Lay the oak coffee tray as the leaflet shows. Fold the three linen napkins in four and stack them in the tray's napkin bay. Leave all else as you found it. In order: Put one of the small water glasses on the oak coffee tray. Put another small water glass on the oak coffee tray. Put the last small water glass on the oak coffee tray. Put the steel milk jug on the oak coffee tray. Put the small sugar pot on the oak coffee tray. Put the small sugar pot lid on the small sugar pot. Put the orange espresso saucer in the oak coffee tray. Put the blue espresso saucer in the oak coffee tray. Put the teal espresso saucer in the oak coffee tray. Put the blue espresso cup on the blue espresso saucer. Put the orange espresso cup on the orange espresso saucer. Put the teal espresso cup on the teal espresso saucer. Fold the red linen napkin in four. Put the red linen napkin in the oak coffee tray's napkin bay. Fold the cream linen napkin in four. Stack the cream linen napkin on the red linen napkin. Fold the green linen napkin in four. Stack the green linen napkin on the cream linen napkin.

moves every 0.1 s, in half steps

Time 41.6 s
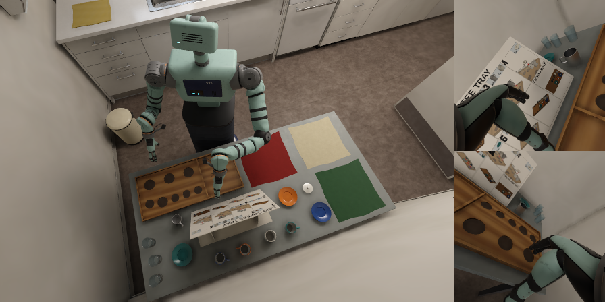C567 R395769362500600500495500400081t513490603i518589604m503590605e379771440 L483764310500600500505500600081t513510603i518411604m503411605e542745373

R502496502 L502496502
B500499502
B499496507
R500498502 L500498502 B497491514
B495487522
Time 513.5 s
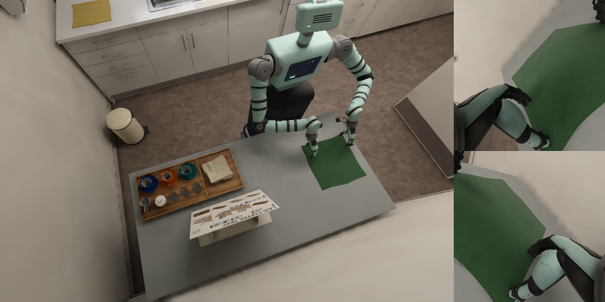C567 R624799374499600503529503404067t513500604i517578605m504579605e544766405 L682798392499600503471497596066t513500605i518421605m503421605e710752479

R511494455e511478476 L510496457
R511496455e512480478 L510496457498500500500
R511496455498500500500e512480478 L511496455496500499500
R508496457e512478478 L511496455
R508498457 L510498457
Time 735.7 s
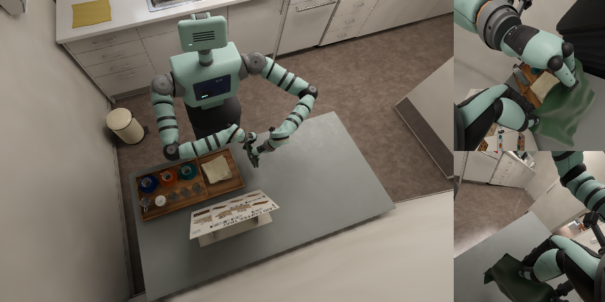C567 R525755370500600500595500532000t513530605i518542605m505542606e433713340 L532755350500600500595500531000t512468604i518457605m503457604e596710414

R458484488e459498492 L456482487
R456486487 L456486487
R456488487 L456488487e482492468
R456490487 L456488487
R456490487 L455490489
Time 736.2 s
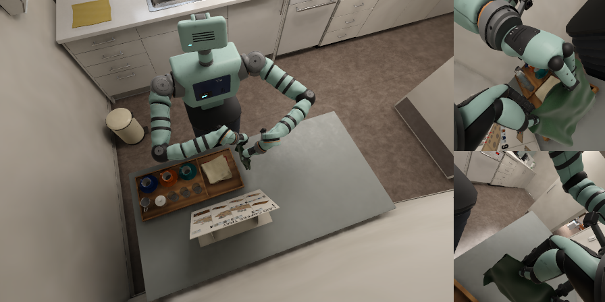C567 R513752366500600500595500532000t513530605i518542605m505542606e421711338 L520752346500600500595500531000t512468604i518457605m503457604e591708405

R456492487 L455490489
R456494487 L455492489
R455494489 L455494489
R455496489 L456494487
R457496490 L455496489
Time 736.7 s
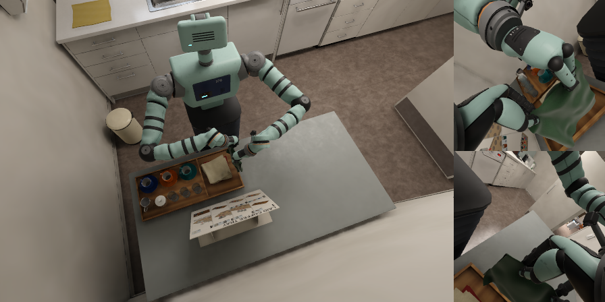C567 R501751362500600500595500532000t513530605i518542605m505542606e408709338 L508751342499600501595500532000t512468604i518457605m503457604e584708397

R457496490 L455496489
R456498487 L457498490
R456498487 L455496489
R457498490 L455496489
R457496490 L455496489
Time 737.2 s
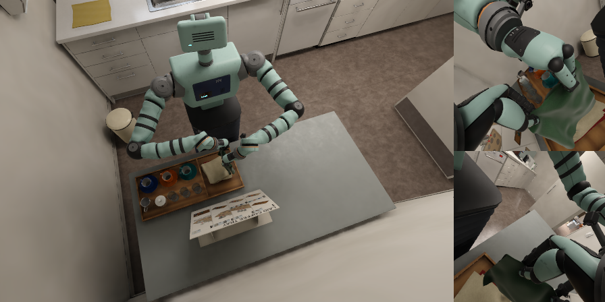C567 R489751359500600500595500532000t513530605i518542605m505542606e395708341 L496751338500600501595500531000t512468604i518457605m503457604e575708389

R455496489 L457496490
R457496490 L457496492
R457498490 L457496492
R457498490 L457496490
R457498490 L457496490
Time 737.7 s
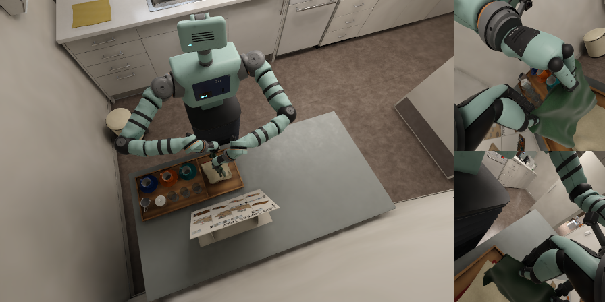C567 R476750355500600500595500532000t513530605i518542605m505542606e382705346 L483750335500600501595500531000t512468604i518457605m503457604e565708383

R458498488 L457496490
R458498488 L457498490
R459498490 L459498490
R459498490 L459498490
R457498490 L459498490
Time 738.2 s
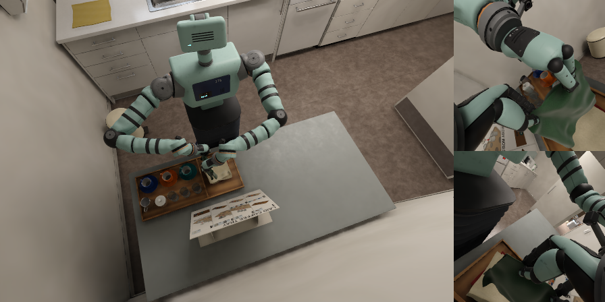C567 R464751351500600500595500532000t513530605i518541605m505542606e371702353 L471750331500600501595500531000t512468604i518457605m503457604e554707378

R457500490 L457500490
R459500490 L459500490
R465500491 L465498491
R473500493 L471498492
R481498494 L478498496
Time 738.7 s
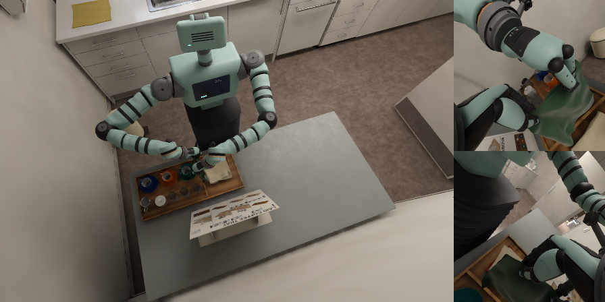C567 R453751348500600500595500532000t513530605i518541605m505542606e364698360 L460751328500600501595500531000t512468604i518457605m503457604e542707375

R486498497 L486496499
R494498501
hold
hold
L502498502
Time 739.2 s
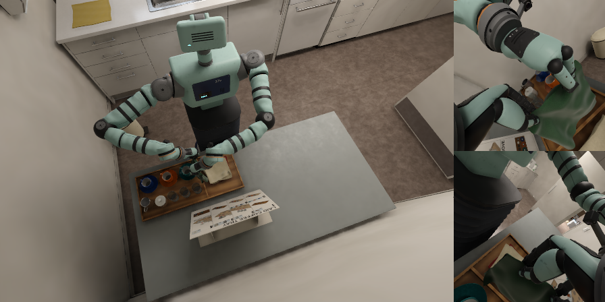C567 R451751347500600500595500532000t513530605i518541605m505542606e362697361 L458751327499600500595501532000t512468604i518457605m503457604e540707375

hold
hold
R503496505
hold
R504498503
hold
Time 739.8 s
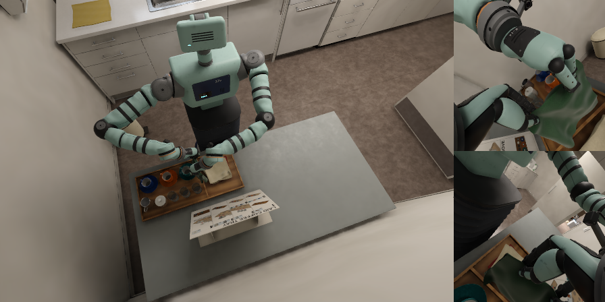C567 R452751348500600500595500532000t513530605i518541605m505542606e363697361 L458751327499600500595501532000t512468604i518457605m503457604e540707375

hold
hold
hold
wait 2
R501502504 L501500504
R501506504 L501506504
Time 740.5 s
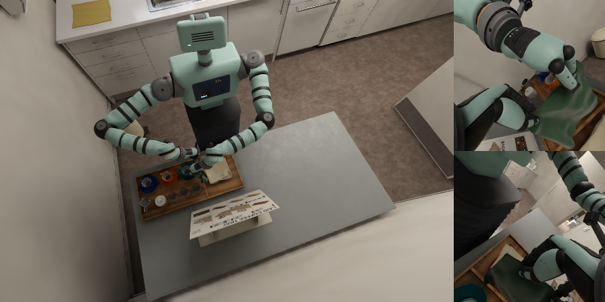C567 R452752348500600500595500532000t513530605i518541605m505542606e363698361 L458751327499600500595501532000t512468604i518457605m503457604e540707375

R502512502498500500500 L502514502
R502518502 L502518502500500498500
R501522504 L504520503
R501524504 L504522503498500500500
R506524503 L506524503
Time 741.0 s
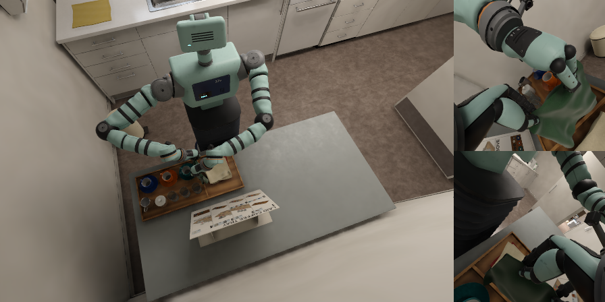C567 R451758348500600500595500532000t513530605i518541605m505542606e363701361 L458757327500600500595500531000t512468604i518457605m503457604e540711376

R509520504 L509522504
R515516505 L515518505
R519510506 L519512506
R525504507 L523506506
R527500507 L525500509
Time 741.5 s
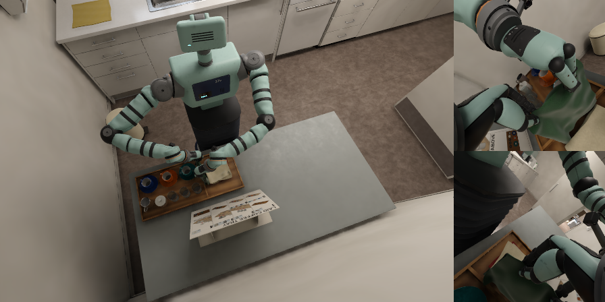C567 R456763348500600500595500532000t513530605i518541605m505542606e366706358 L462762328500600500595500531000t512468604i518457605m503457604e543714377

R529498510 L527498509
R529498510 L529498510
R529498510 L529498508
R529498510 L527498507
R527498509 L529498510
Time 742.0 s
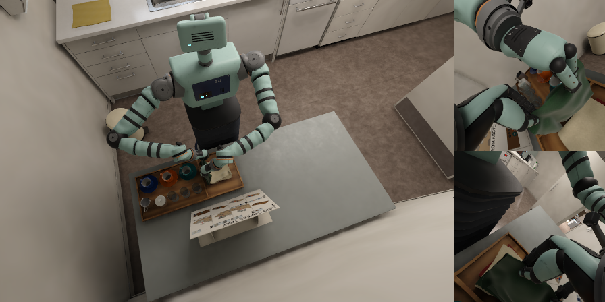C567 R463763350500600500595500532000t513530605i518541605m505542606e372709354 L470763329500600500595500532000t512468604i518457605m503457604e550715379

R527500509 L528500511
R528500511 L526500511500500502500
R528500511498502502500 L529500510
R528502511 L529502510500500502500
R526504511500500502500 L526504511500500502500
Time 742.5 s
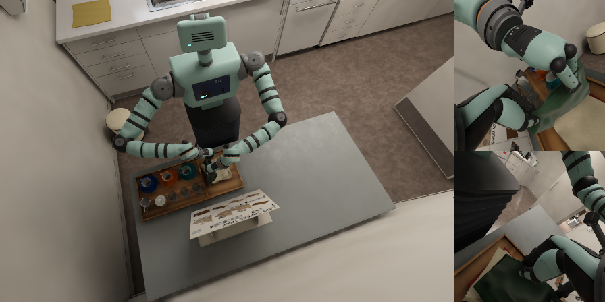C567 R471764352499600499595501531000t513530605i518541605m505542606e378712350 L477764331499600499595501532000t512468604i518457605m503457604e558716382

R525506509499500504500 L524506511499500504500
R525508509497500506500 L524506511499500506500
R524510511 L526510511499500506500
R524512511497500504500 L524512511499500508500
R522514510499500506500 L523514508497500507500
